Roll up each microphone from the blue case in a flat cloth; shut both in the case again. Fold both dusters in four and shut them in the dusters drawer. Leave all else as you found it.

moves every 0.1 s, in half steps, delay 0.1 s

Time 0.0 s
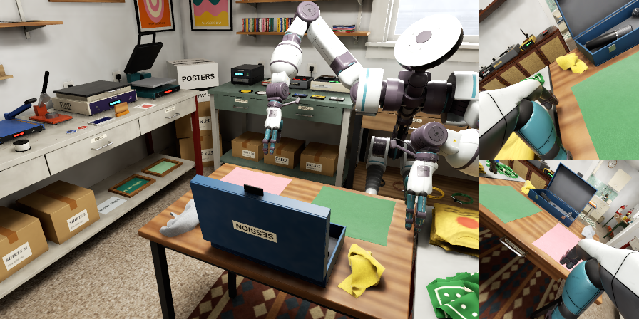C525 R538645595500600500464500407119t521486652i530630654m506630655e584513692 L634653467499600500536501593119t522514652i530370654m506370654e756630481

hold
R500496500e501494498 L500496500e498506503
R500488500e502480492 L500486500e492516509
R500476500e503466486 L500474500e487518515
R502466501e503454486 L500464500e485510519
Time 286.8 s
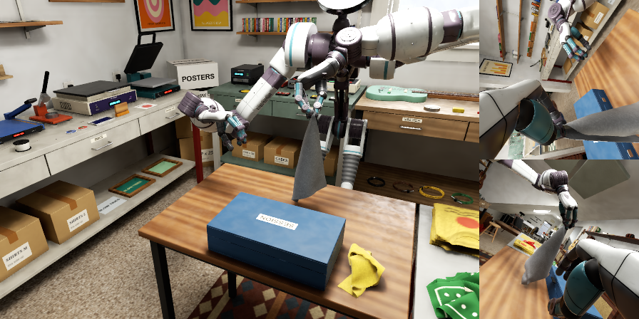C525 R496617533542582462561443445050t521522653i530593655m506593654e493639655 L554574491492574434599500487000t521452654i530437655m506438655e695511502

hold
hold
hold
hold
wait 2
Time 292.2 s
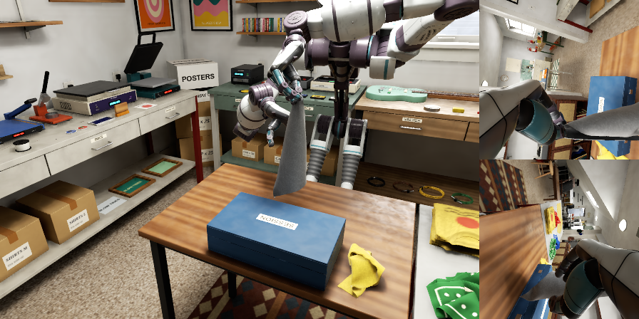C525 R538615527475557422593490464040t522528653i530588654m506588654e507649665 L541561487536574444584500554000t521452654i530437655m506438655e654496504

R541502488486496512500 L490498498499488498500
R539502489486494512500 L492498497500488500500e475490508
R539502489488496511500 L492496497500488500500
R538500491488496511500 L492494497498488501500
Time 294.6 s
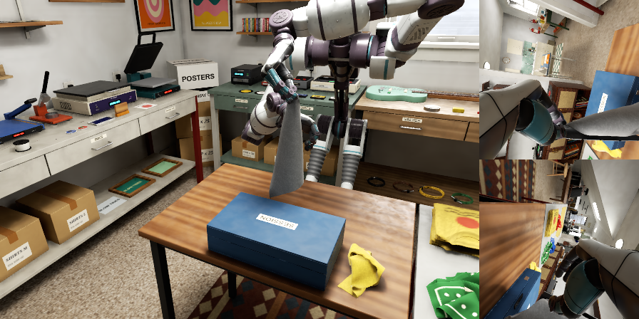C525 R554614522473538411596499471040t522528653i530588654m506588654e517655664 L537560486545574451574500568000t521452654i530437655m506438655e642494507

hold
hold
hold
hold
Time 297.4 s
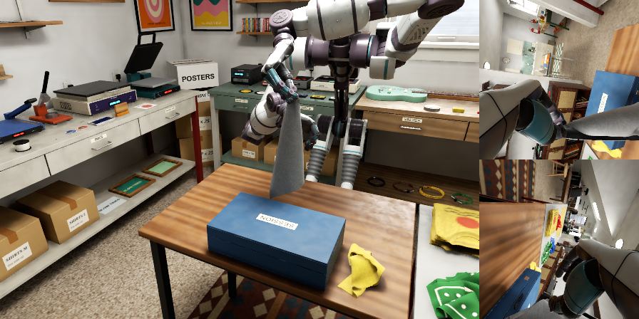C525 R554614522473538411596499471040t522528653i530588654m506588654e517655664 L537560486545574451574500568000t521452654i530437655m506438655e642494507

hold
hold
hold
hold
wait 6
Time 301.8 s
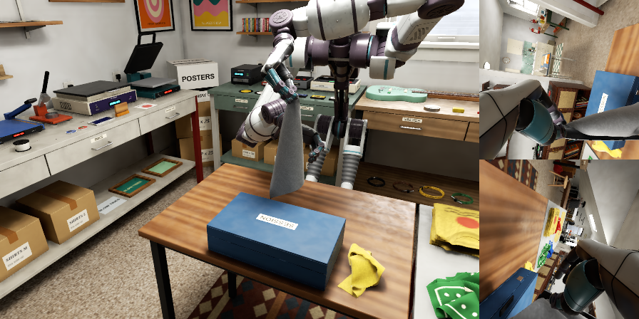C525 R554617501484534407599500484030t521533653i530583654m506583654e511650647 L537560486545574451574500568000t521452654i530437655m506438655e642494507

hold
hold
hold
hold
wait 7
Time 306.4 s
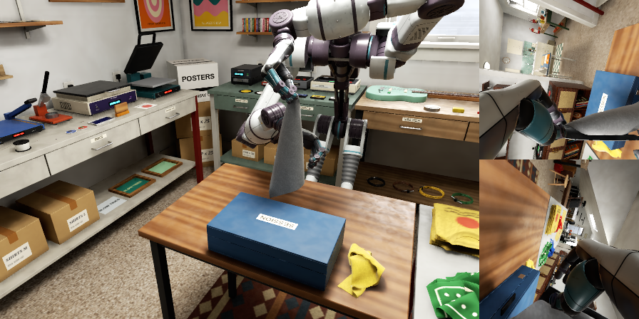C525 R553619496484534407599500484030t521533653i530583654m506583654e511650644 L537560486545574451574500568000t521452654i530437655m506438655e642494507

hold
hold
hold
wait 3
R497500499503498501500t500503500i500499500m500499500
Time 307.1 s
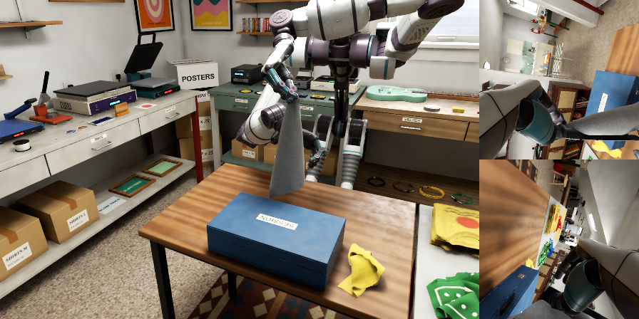C525 R553619496485533407599500484030t521533653i530583654m506583654e511650644 L537560486545574451574500568000t521452654i530437655m506438655e642494507

R493500499t500506500i500495500m500496500
R491500500
R494502501t500505500i500495500m500496500
R494500501t500504500i500495500m500496500
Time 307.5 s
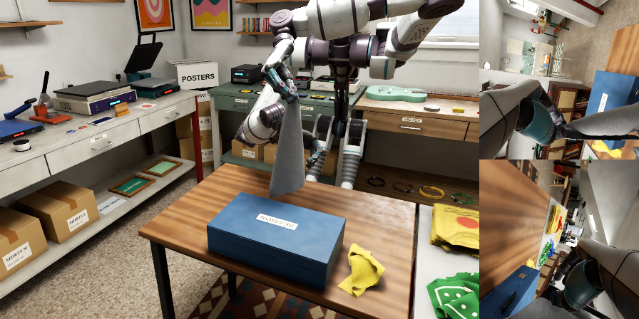C525 R552619496485534407599500484021t522538653i530579655m506580654e509649644 L537560486545574451574500568000t521452654i530437655m506438655e642494507

R494500501t500504500i500495500m500496500
R494500501t500504500i500495500m500496500
R494500501t500504500i500495500m500496500
R494500501t500505500i500495500m500496500
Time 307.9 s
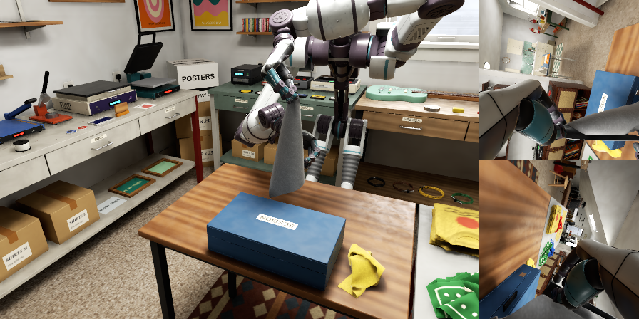C525 R551619496485534407599500484010t522543653i530573655m506575654e509649644 L537560486545574451574500568000t521452654i530437655m506438655e642494507

R494500501t500505500i500495500m500496500
Rt500505500i500494500m500496500
Rt500505500i500494500m500496500
Rt500505499i500493499m500496500
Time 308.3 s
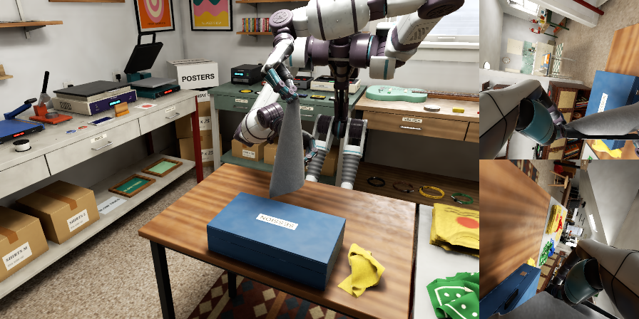C525 R550619496485534407599500484000t522548654i530567655m506570654e508648645 L537560486545574451574500568000t521452654i530437655m506438655e642494507

Rt500507499m500495500
Rt500503499i500496499m500495500
Rt500503499m500495500
Rt500505499i500495499m500500499
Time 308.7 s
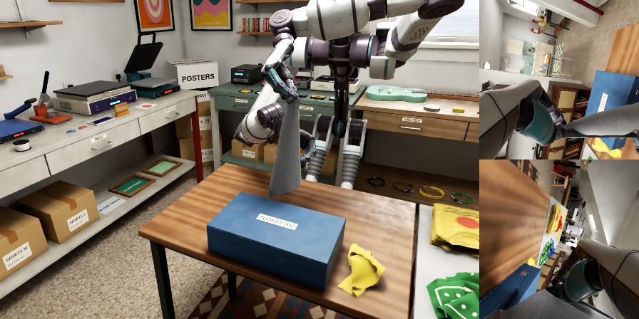C525 R550619496485534407599500484000t521548654i530566656m506564655e508648645 L537560486545574451574500568000t521452654i530437655m506438655e642494507

Rt501514496i499490496m500498498
Rt502523492i499484494m500495497
Rt503528489i498480492m501493497
hold
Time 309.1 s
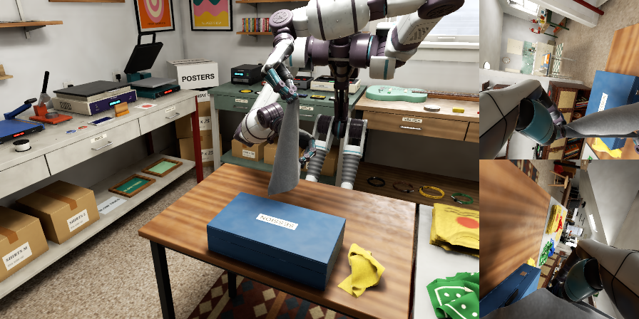C525 R550619496485534407599500484000t521550654i531564655m506563654e508648645 L537560486545574451574500568000t521452654i530437655m506438655e642494507

hold
hold
Rm500494497
hold
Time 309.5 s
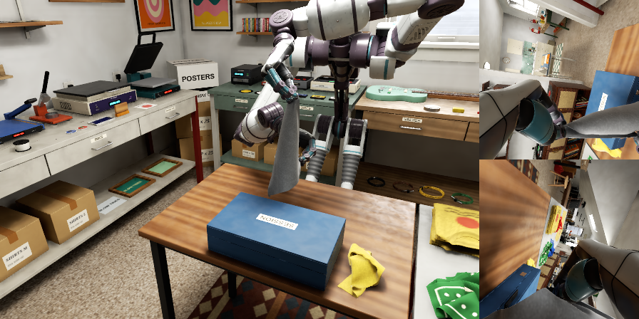C525 R550619496485534407599500484000t519549654i525563655m506563654e508649645 L537560487545574451574500568000t521452654i530437655m506438655e642494507

hold
R500500500
hold
hold
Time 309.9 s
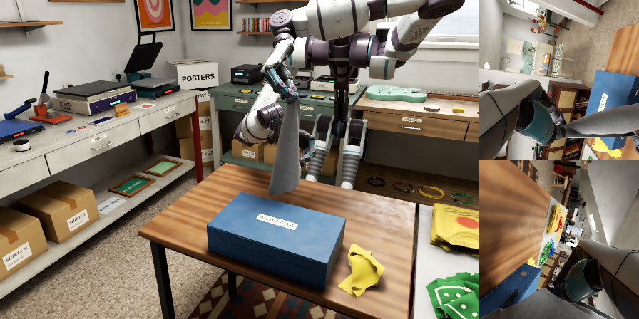C525 R550619496485534407599500484000t519549654i525563655m506563654e508648645 L537560486545574451574500568000t521452654i530437655m506438655e642494507

hold
hold
hold
hold
hold
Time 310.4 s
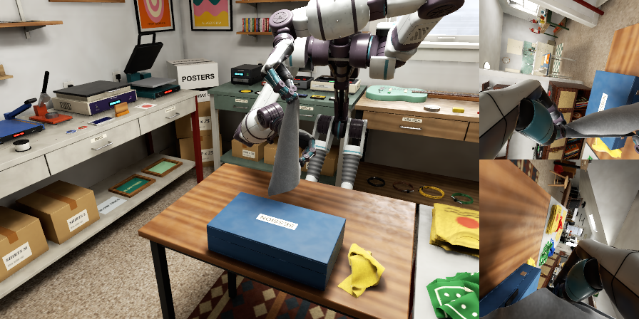C525 R550619496485534407599500484000t519549654i525563655m506563654e508648645 L537560486545574451574500568000t521452654i530437655m506438655e642494507

hold
hold
hold
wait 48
R500498504502500499500
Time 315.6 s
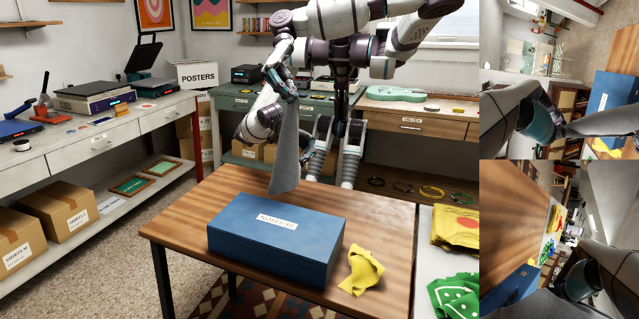C525 R550619496485534407599500484000t519549654i525563655m506563654e508648645 L537560486545574451574500568000t521452654i530437655m506438655e642494507

R502498508505502497500 L499502498500498500500
R503494514509502495500e506504499 L496504497501496502500
R504492521511502494500 L495506496501494502500
R505490527514502493500 L495506494502494504500
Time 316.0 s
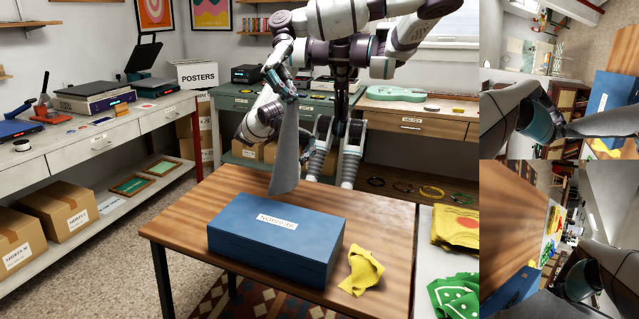C525 R550619498485539409599499484000t519549654i525563655m506563654e508649645 L537561486546575452572500569000t521452654i530437655m506438655e642495507

R505490531516502492500 L492508493502492504500
R505488531518502491500 L492510493502492504500
R505486531518502491500 L493512495502492504500
R504486529519504493500 L493512495502494504500
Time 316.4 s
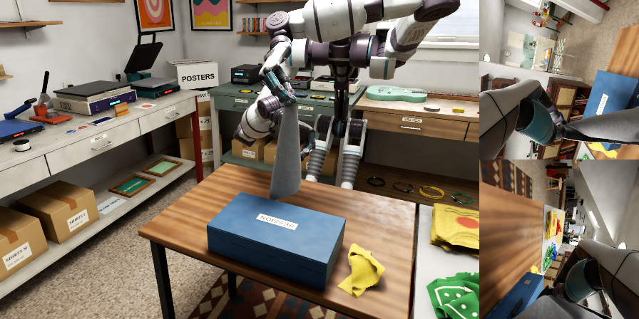C525 R551617504486549414598495482000t519549654i525563655m506563654e507648645 L536563485546576455569501573000t521452654i530437655m506438655e640496507

R503484528519504493500 L493512495502492504500
R503484528518502491500e493494486 L495512496502492504500
R501484529518502491500e494494488 L494514497502492504500
R501486529518502491500 L494514497502492504500
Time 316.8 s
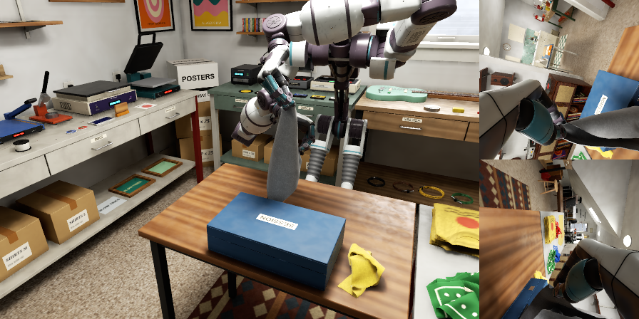C525 R552615511488560421597492479000t519549654i526563655m506562654e505647643 L534565484547578459565501576000t521452654i530437655m506438655e638498506

R503482528518502491500 L494512497502492504500
R503484528518502491500 L496514497504492503500
R502482526519502493500 L496514497502494504500
R502482526520504492500 L496514497502494504500
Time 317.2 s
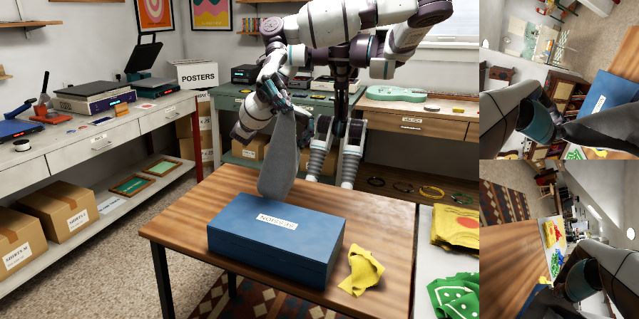C525 R553612517490570429596489476000t519549654i526563655m506562654e503645640 L533568484547580463560501580000t521452654i530437655m506438655e636501506

R502482526520504492500 L495516498502492504500
R501482524518502491500 L496518500502492504500e491506500
R501482524518502491500 L496518500502492504500
R499480525518502491500 L496516502502492504500
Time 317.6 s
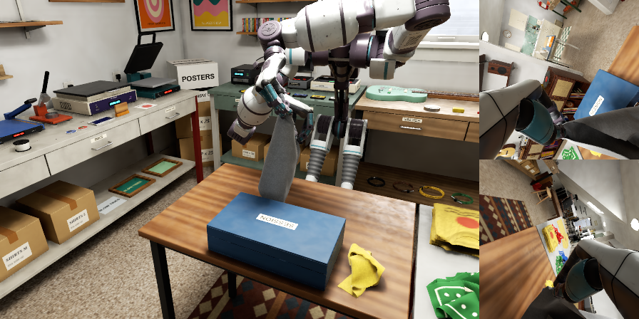C525 R553609522493579438595487473000t519549654i526563655m506562654e501642637 L532571483547582467556502583000t521452654i530437655m506438655e634503505

R501480524518502491500e493488479 L496516502504492503500
R500480522518502491500e493488479 L498518501502492504500
R499480521519504493500e493486477 L498518501502492504500
R498480521519504493500 L499520503502492504500
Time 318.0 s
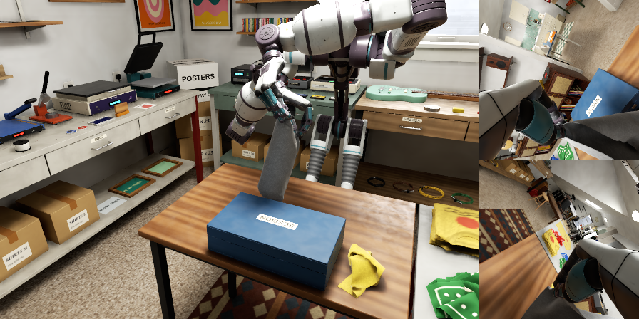C525 R553605528497586449594485469000t519549654i526563655m506562654e499640633 L532575484547583470551502586000t521452654i530437655m506438655e632505505

R499480521518502491500 L497518504502492504500
R498480519518502491500 L497520504502492504500
R497480520518502491500 L497518504502494504500
R497480520518502491500 L500520504504494503500
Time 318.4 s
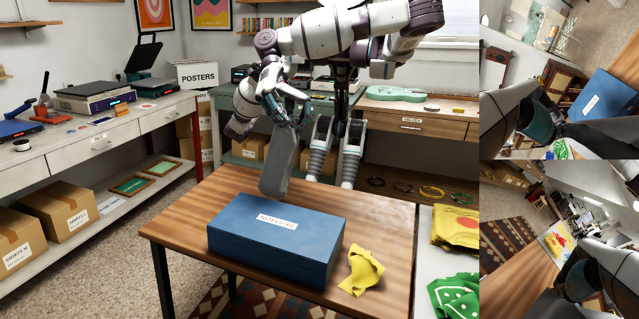C525 R553601532501591459592484465000t519549654i526563655m506562654e497637629 L531579485546585474547502589000t521452654i530437655m506438655e631507504

R498480519520502490500 L501520506502492504500
R498480517520504492500 L499520507502492504500
R497478515519504493500 L499520507502492504500
R497478515518502491500 L499520507502492504500
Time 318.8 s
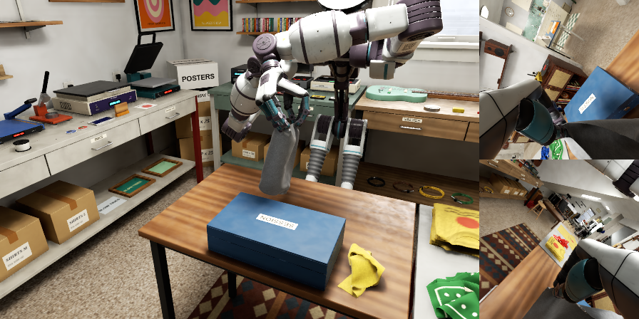C525 R553597537506596471591483461000t519549654i526563655m506562654e495634625 L531583486545586478542501591000t521452654i530437655m506438655e630510504

R498480517518502491500e478476489 L499522507502492504500e495508498
R497478515518502491500e469468496 L500522509502492504500e496508500
R494480514518502491500e465466498 L500520509504492503500e496510497
R495480512516502492500e469468500 L501518511504492503500e496512497
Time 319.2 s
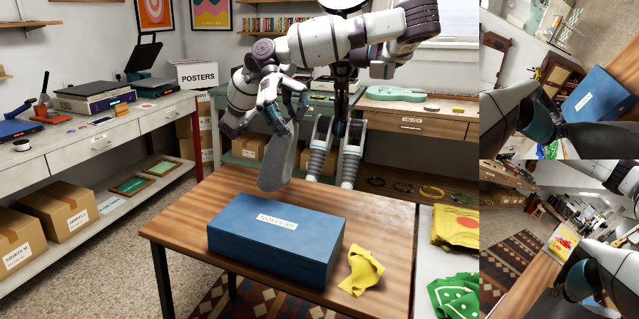C525 R552593540511598483589483458000t519549654i526563655m506562654e490629623 L531587488544588482537501593000t521452654i530437655m506438655e629512503

R498486510514502493500e472472503 L502518508502494504500e498510496
R498486505509502495500e473472505 L501510506
R498494505507502496500e478478509 L502508504501498502500
Re485488506
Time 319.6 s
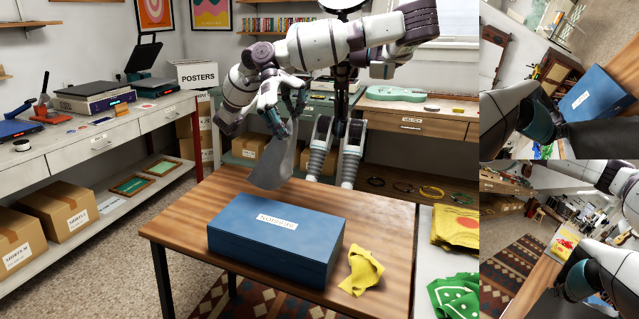C525 R552590542515599491588483455000t519549654i526563655m506562654e485623623 L531590489543589484534500594000t521452654i530437655m506438655e628514503

hold
hold
hold
hold
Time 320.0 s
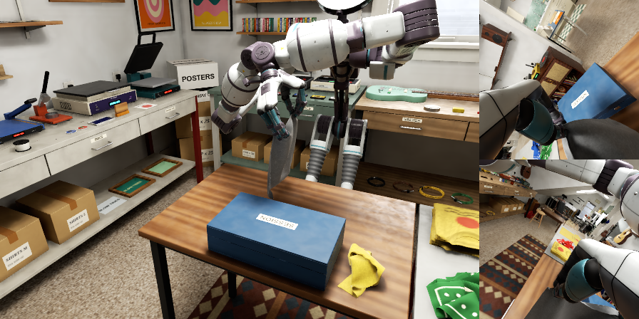C525 R552590543515599492587483454000t519549654i526563655m506562654e483621624 L531590489543589485533500594000t521452654i530437655m506438655e628515503

hold
hold
hold
hold
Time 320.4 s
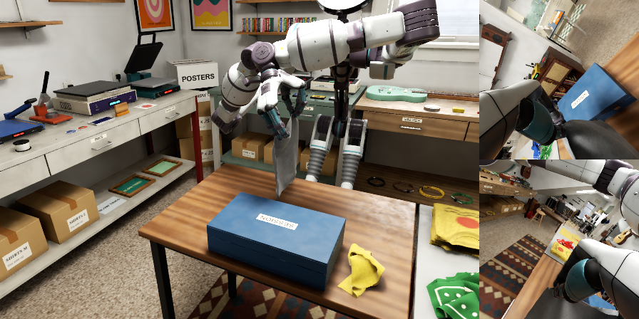C525 R552590543515599492587483455000t519549654i526563655m506562654e483621624 L531590489543589485533500594000t521452654i530437655m506438655e628515503

hold
hold
hold
hold
